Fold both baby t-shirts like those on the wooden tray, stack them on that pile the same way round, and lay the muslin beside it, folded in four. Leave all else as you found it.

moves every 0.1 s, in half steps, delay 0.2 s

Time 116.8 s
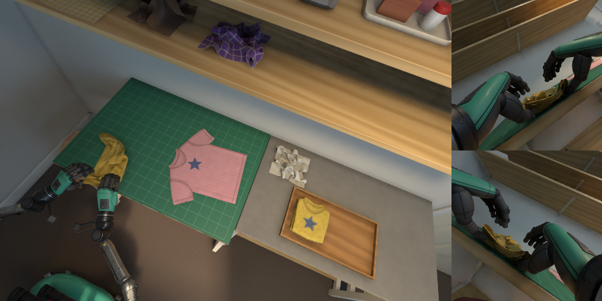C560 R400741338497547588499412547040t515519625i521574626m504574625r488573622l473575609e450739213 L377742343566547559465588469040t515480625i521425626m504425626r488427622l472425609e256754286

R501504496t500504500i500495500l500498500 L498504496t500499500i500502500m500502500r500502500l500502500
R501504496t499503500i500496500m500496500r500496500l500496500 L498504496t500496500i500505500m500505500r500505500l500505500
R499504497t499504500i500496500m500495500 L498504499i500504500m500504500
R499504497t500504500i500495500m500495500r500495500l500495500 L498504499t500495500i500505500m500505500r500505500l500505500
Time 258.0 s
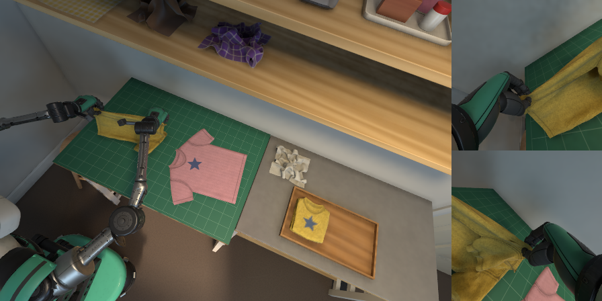C560 R443720405502597523508477597000t516546621i520561626m504560625r487555622l473557609e439700288 L376722414505598522478522405000t516453620i520439625m504440625r488444622l472443609e287696355

R503522521500500500500 L502520523
R503520521 L502518518500500500500
R502516518498500499500 L502518516e507502500
R501508510 L501510510
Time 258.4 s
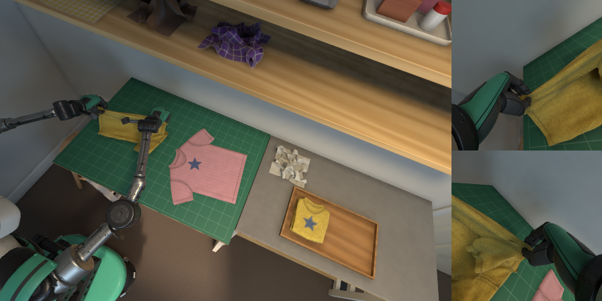C560 R444726410502598522509478597000t516546621i520561626m504560625r487555622l473557609e434702294 L377726419505598521478521405000t516453620i520439625m504440625r488444622l472443609e289699356

hold
L498500499
hold
hold
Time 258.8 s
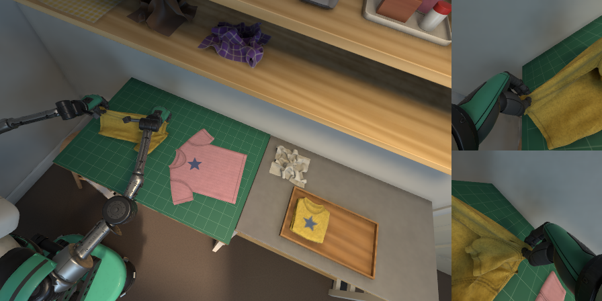C560 R444727412502598521509479597000t516546621i520561626m504560625r487555622l473557609e431703297 L377729421505598520478521405000t516453620i520439625m504440625r488444622l472443609e290699356

hold
hold
R499498490503500499500 L498496492503500499500
R499500483507500500500 L496496483506500499500
R501500477509500501500e543500459 L496498476508500498500
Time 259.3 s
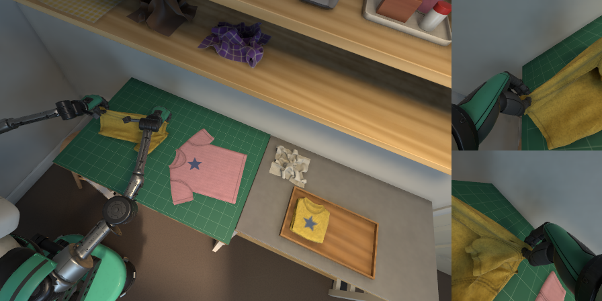C560 R444727412502598521509479597000t516546621i520561626m504560625r487555622l473557609e431703297 L377729421505598520478521405000t516453620i520439625m504440625r488444622l472443609e290699356

R497498475509500501500 L496498473508500498500
R497498472510500499500 L494500472510498499500
R496498469512500500500 L495500471510498499500
R496498466513500499500 L495500468513500499500
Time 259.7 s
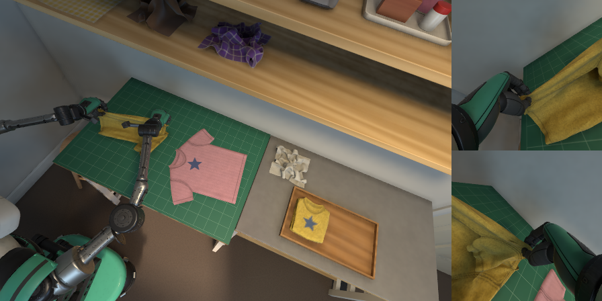C560 R444727409502596526509473596000t516546621i520561626m504560625r487555622l473557609e439703289 L377728417506596526478526406000t516453620i520439625m504440625r488444622l472443609e287699356

R496500466514500500500 L495500468514500497500
R496502466514500500500 L493502467514500497500e479494499
R496506466517500499500 L495506468514500497500
R496510466517500499500 L496510466517500496500
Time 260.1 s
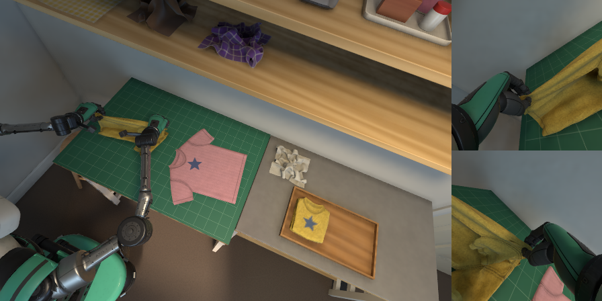C560 R443727402503593536508464593000t516546621i520561626m504560625r487555622l473557609e447704279 L376728411508593535479536409000t516453620i520439625m504440625r488444622l472443609e282699356

R497516465517500499500 L494516465519500496500i500515495
R497520465520500499500 L494522465519500496500
R496522466520500499500 L495524468519498496500
R496524469517500499500 L496526469517500496500t501486494m500506498
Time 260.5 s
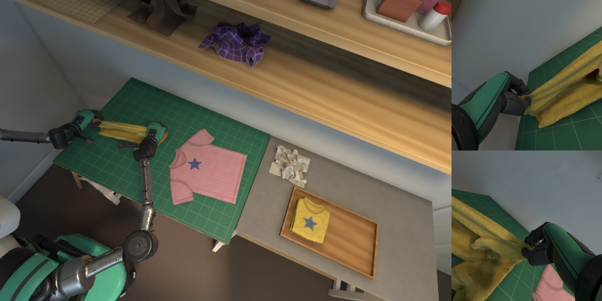C560 R442729396504588547508453588000t516546621i520561626m504560625r487555622l473557609e453708268 L375730404511588546480547414000t516453620i521439625m504440625r488444622l472443609e279700356

R496524469517500499500 L496524469516500498500r500501500
R496522469516498498500 L494524470514500497500
R496522469513498499500 L495522471514500497500l500501500e502506501
R497520472513500499500 L496522473513500499500i498516495r500501500
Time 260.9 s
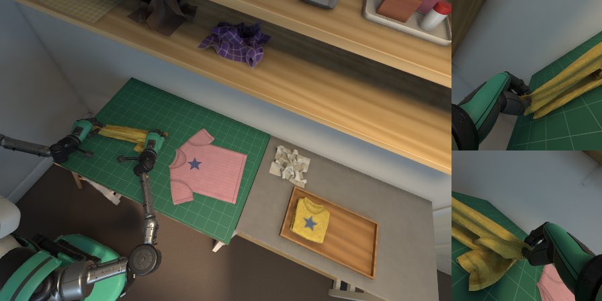C560 R441734389505581559508441580000t516546621i520561626m504560625r487555622l473557609e456714258 L374735398513581557482559421000t517453621i522439626m504441625r488445622l472443609e278703357

R496520473513500499500 L496520473510500499500t501486493
R496522476510500499500 L496522476508498498500
R498520477509500501500 L497520479508498498500t502485493m501506498r500501500l500501500
R499516480507500500500 L496518481508500498500i500516494
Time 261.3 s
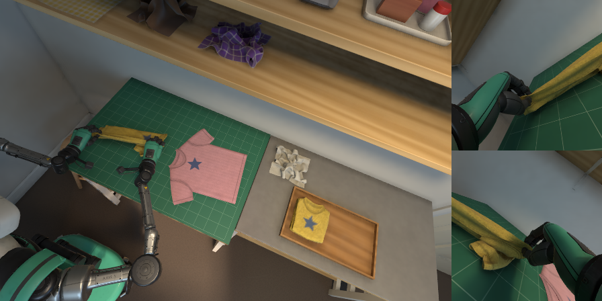C560 R440738383506575566507434575000t516546621i520561626m504560625r487555622l473557609e457720251 L373739392515575564483566427000t516453621i521439626m503441625r488446622l472444609e278705357

R498516482507500500500 L496516481507500500500
R496514483506500499500 L496514483506500499500
R498512484506500499500 L497512486t501484493m500506497
L498508492503500499500i498516494
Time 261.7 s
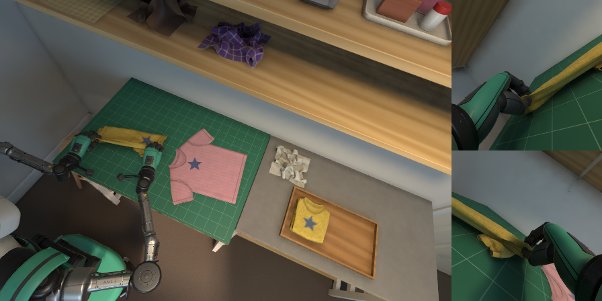C560 R440742379506571570507429571000t516546621i520561626m504560625r487555622l473557609e457724246 L373743388516571569484570431000t517453621i522439626m504442625r488447622l472445609e280707358

R499502497
R500500500 Lm501506497r500501500l500501500
L500498500
Li499517493m501507497
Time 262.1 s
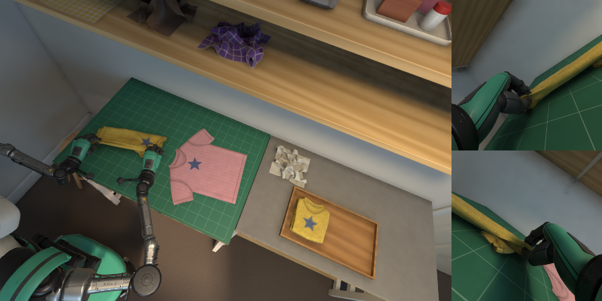C560 R440744378506569572506428569000t516546621i520561626m504560625r487555622l473557609e457726244 L373745386516569570485572432000t517453621i522439626m504442625r488447622l472445609e281709358

hold
hold
Li498517494
hold
hold
Lt501484492
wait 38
R500500493 L498500496
R499500487 L500502493
R496500483 L499502490e504494501
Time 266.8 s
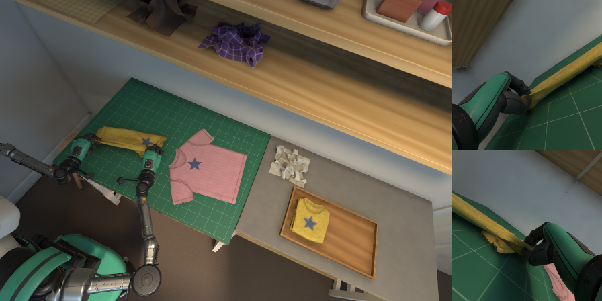C560 R440744378506569572506428569000t516546621i520561626m504560625r487555622l473557609e457726244 L373745386516569570485572432000t517453621i522439626m504442625r488448622l472446609e281709358

R496500481e502486487 L500502488
R497502479e501488484 L500502488
R496500481500500500500 L499502487
R496504483 L498502489
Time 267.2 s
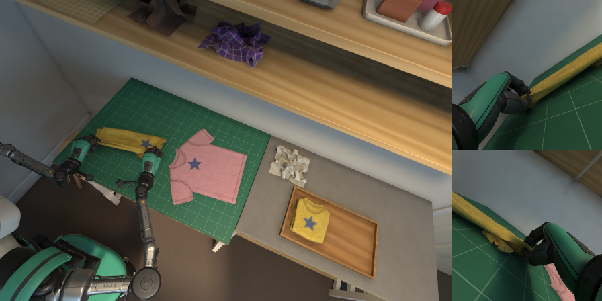C560 R439745374506569572506428569000t516546621i520561626m504560625r487555622l473557609e457725241 L373745384516569570485572432000t517453621i522439626m504442625r488448622l472446609e282708358

R499500487 L501502491
R498500492
hold
hold
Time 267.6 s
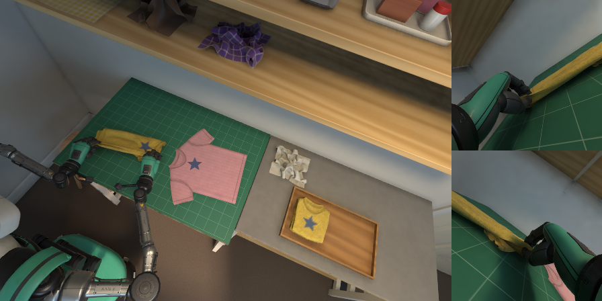C560 R439745371506569572506428569000t516546621i520561626m504560625r487555622l473557609e457724238 L373746382516569570485572432000t517453621i522439626m504442625r488448622l472446609e282708358

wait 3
L498498499
hold
R502496501t501509497i500488496m501495498r500501500l500501500 L499496502t500491496i498513495m500504498r500498500l500498500
R501496503498500499500t499496501i501494498m500499499r500504500l500504500 L499494504t499503500i499507497m500501499r500495500l500495500
R499494504t499485503i501501500m500503500r500508500l500507500 L499494504t499516503i499498499m500495500r500489500l500492500
R499494504i501499500m500501500r500506500 L499494504499502502500t499513503i500501499m500498500r500494500l500494500
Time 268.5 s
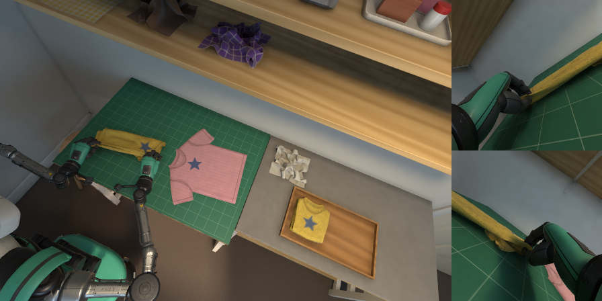C560 R438745371506569572506428569000t516546621i520561626m504560625r487555622l473557609e457724237 L373746382516569570485572432000t517453621i522439626m504442625r488447622l472445609e282708358

R499494504t498482502i500507500m500507500r500509500l500508500 L501494506t499517502i500493500m500493501r500492500l500492500
R499494504t499494501i500502500m500502500r500502500l500503500 L502494504500500500500t499506500i500498500m500498500r500498500l500496500
R501494506t500493500i500507500m500507500r500506500l500507500 L501494503t500507500i500493500m500493500r500493500l500492500
R501494506t500499500i500502500m500502500r500502500l500503500 L499494504t500501500i500498500m500498500r500498500l500497500
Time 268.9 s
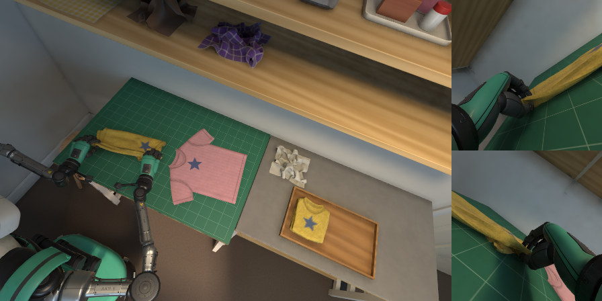C560 R438744372506570571506428570015t515531624i521562626m504562625r487563622l473564609e458723238 L373744383516570570483572432014t515468624i521439625m504439625r488438622l472437609e281708358

R499494504t500494500i500508500m500507500r500508500l500508500 L499494504t500506500i500493500m500493500r500493500l500493500
R501494503t500499500i500502500m500502500r500502500l500502500 L501494506t500502500i500498500m500498500r500498500l500498500
R501494503t500494500i500507500m500507500r500507500l500506500 Lt500507500i500493500m500493500r500493500l500493500
L499496502r500494500
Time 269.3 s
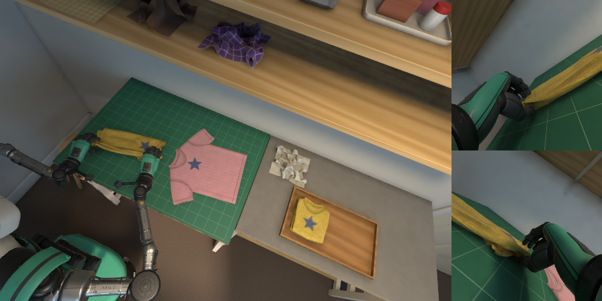C560 R439743373506570571506428570027t515525624i521568625m504568625r487568622l473571609e458723239 L373743384516570570484572432026t515474624i521433625m504433625r487433622l472430609e281707358

R501496491499500502500m500504500 L493496493i500495500m500495500r500495500
R504498479496500502500 L488498482497500501500
R506496468494500501500 L483498475494500501500
R507496467491500499500 L480496473493500503500
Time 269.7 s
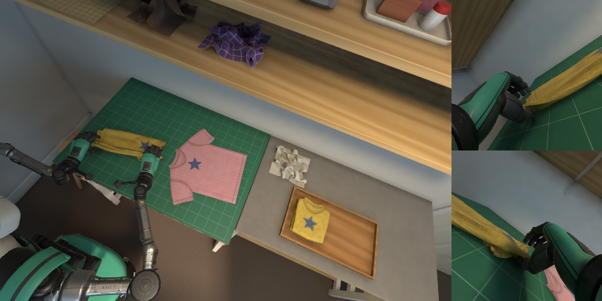C560 R439742373506570571506429570039t515520624i521574626m504574625r487575622l473576609e458723239 L373743384516570570484572432039t515480624i521427625m504426625r487425622l472424609e281707358

R508494465488500500500 L480496473491500503500e484490499
R513490465484500502500 L479494474489500502500e482488498
R517480463482500502500 L479488474483500504500e478492497
R517468466480500501500 L478482476478500505500e477488495
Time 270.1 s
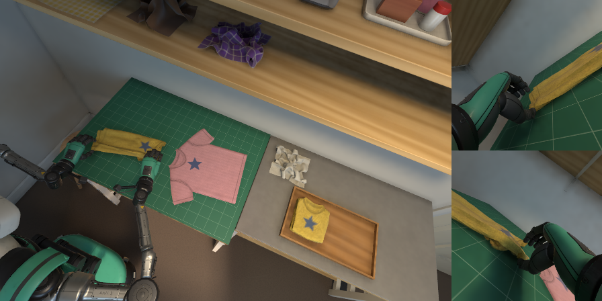C560 R440741366506574567506433574040t515520624i521575625m504574625r487575622l473577609e457719233 L369742379515573566483568429040t515480624i521426625m504425625r487425622l472423609e278707357

R517464473477500502500 L480476480475500505500
R520462480477498502500 L483472486475500505500
R523462486480498501500 L489468495475500505500
R525460487482500502500 L494464501477500506500
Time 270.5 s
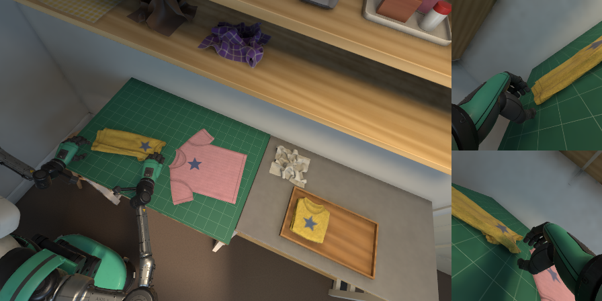C560 R444736359505583556508444583040t515520624i521575625m504574625r487575622l473577609e457715228 L364739374513583555481556420040t515480624i521426625m504425625r487425622l472423609e273704356

R522460488482500502500 L496460502477500506500
R521460490484500502500 L496458502480500506500
R520462491486500500500 L497458501481500504500
R516464494487500501500 L499460502483500504500e501478496
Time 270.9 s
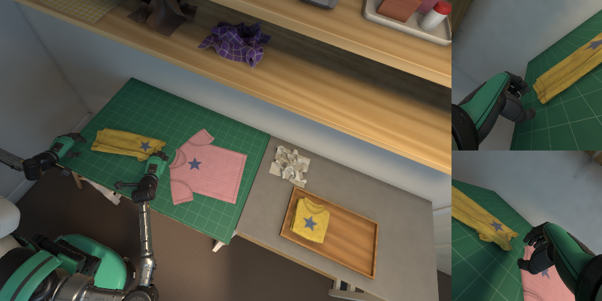C560 R449728355504590544508456590040t515520624i521575625m504574625r487575622l473577609e457713230 L362733373509591540479541411040t515480624i521426625m504425625r487425622l472423609e270701356

R515468495490500501500 L499464502486500503500
R512474496493500500500 L499468502489500502500
R509484497 L500480500
L500494500497500501500
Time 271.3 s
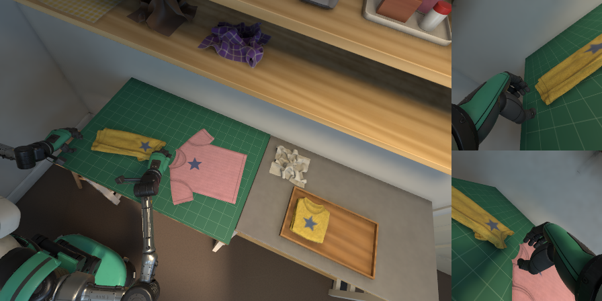C560 R453721353503594535508465593040t515520624i521575625m504574625r487575622l473577609e458711233 L362725373506596528478529407040t515480624i521426625m504425625r487425622l472423609e270697355

R500498500
hold
L502498501t500502500i500499500m500499500r500499500l500498500
L506498502500506500500
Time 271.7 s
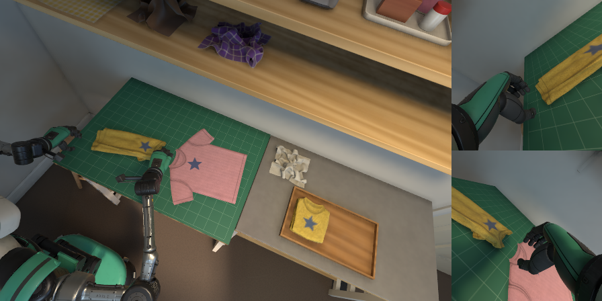C560 R454719353503594534508466594040t515520624i521575625m504574625r487575622l473577609e458711234 L362723373505597525478525406040t515480624i521426625m504425625r487425622l472423609e271697355

L512498503497512501500t500503500i500498500m500498500r500498500l500498500
L513500506497516501500i500498500m500498500r500498500l500498500
L515500507497516501500t500502500i500497500m500498500r500497500l500498500
L517500506496518499500t500503500i500497500m500497500r500497500l500497500
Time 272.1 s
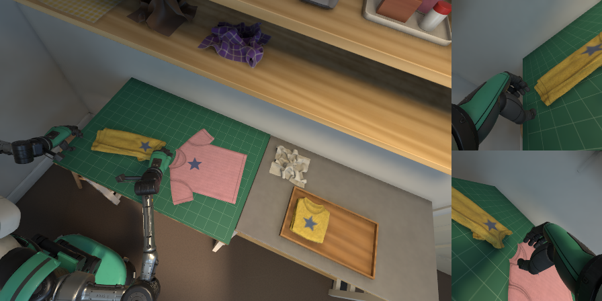C560 R454719353503594534508466594040t515520624i521575625m504574625r487575622l473577609e458711234 L363722373506597524474524407043t515482624i521424625m504424625r487424622l472422609e271697355

L522500507494520501500
L522500510496522502500t501503500i500497500m500497500r500497500l500497500
L522500510496524502500
L523500508494524501500t500503500i500497500m500497500r500497500l500497500e500502500
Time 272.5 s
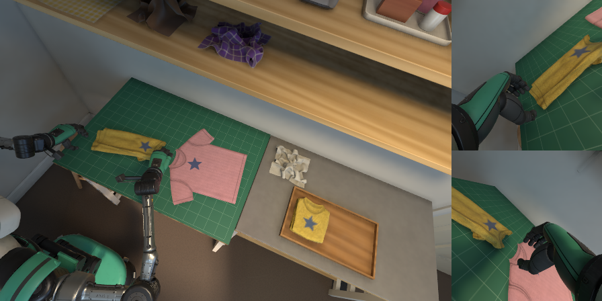C560 R454719353503594534508466594040t515520624i521575625m504574625r487575622l473577609e458711234 L367723375508598520462521410049t514485624i521421625m504421625r487421622l472419609e270699355

L525500509494526501500
L527500510496528502500t500504500i500497500m500497500r500497500l500497500
L528504511496528502500t500502500
L530504512496528502500t500503500i500497500m500497500r500497500l501500501
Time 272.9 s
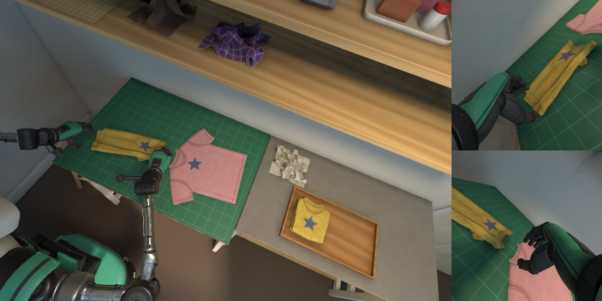C560 R454719353503594534508466594040t515520624i521575625m504574625r487575622l473577609e458710234 L372723377509599515446517418055t515488624i521418625m504418625r487418622l472415609e271699355

L530504512496530502500l500499500
L531502511496530502500t500504500i500497500m500496500r500496500l501500500
L531502511496530502500t500502500m500498500r500498500l500497499
L533504512496532502500t500504500i500496500m500497500r500496500l500496499
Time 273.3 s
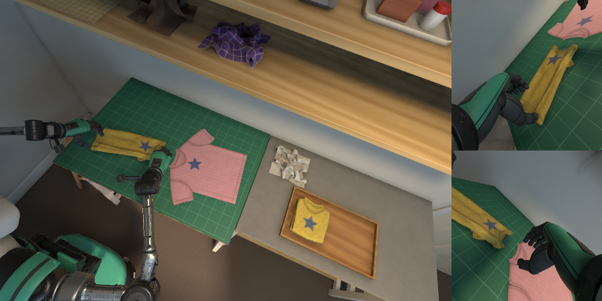C560 R454719353503594534508466594040t515520624i521575625m504574625r487575622l473577609e458711234 L378724379509599509429513431061t515491624i521415625m504415625r487415622l473413610e274702356

L532506513498532503500t500502500i500498500r500498500l500499500
L533506512498532503500t500504500i500496500m500496500r500496500l500498500e534504503
L533506512499532502500t500502500i500498500m500498500r500498500e537504502
L533506512499530502500t500504500i500496500m500496500r500497500l500496499e538506501
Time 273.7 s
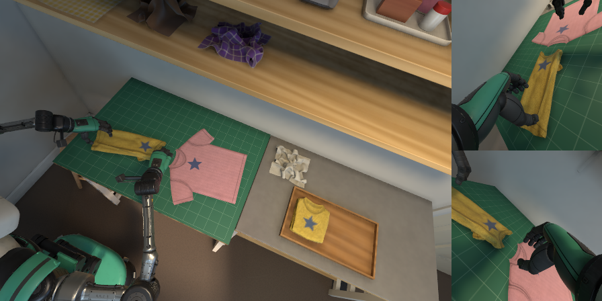C560 R454719353503594534508466594040t515520624i521575625m504574625r487575622l473577609e458710234 L385725382507600505414509449068t515495624i521411625m504412625r487411622l473410609e280704357

L533506512501530503500i500498500m500498500l500497499
L533508512499534504500t500504500i500497500m500496500r500497500l500496498
L536510514499536504500
L539514513501536503500t500503500i500497500m500497500r500496500l499496498
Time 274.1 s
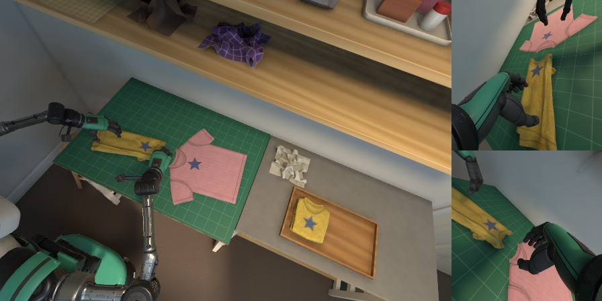C560 R454719353503594534508466594040t515520624i521575625m504574625r487575622l473577609e458711234 L392727384505600502405506470076t515498624i521408625m504408625r487408622l473407608e289705357

L537516512501536503500t500502500i500497500m500498500
L535516513501534503500m500498500
L531520511501530503500
L526522507502524501500
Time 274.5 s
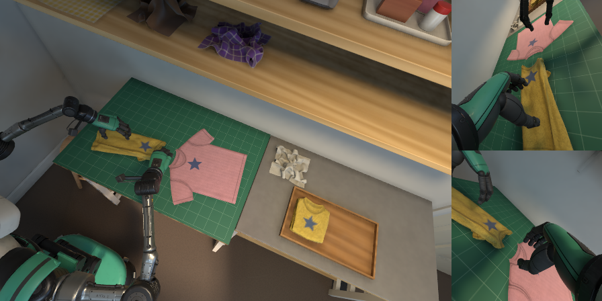C560 R454719353503594534508466594040t515520624i521575625m504574625r487575622l473577609e458711234 L400730387502600500400502496082t515502624i521405625m504405625r487404622l473407608e302707355

L518522505502518501500
L512522503502512501500
L506524502
L503528502
